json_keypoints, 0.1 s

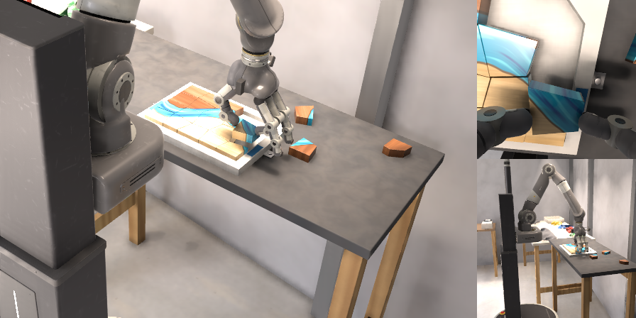R 453 -94 66, 0 0 -100, 6 -100 0, 44, tips 0 -35 158, 30 94 177, 0 32 161, -30 97 175. Base. Camera -679 -729 926, 70 40 -59, 55 -83 9
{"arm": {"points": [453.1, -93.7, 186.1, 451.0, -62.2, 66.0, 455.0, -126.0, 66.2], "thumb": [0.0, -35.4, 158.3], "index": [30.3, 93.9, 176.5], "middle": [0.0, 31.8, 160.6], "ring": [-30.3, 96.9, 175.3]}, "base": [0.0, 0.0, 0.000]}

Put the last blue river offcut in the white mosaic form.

{"arm": {"points": [453.9, -90.2, 183.2, 452.3, -65.4, 63.3, 455.4, -114.5, 63.2], "thumb": [0.0, -28.8, 155.6], "index": [30.3, 94.0, 176.4], "middle": [0.0, 20.3, 156.0], "ring": [-30.3, 95.0, 175.6]}}
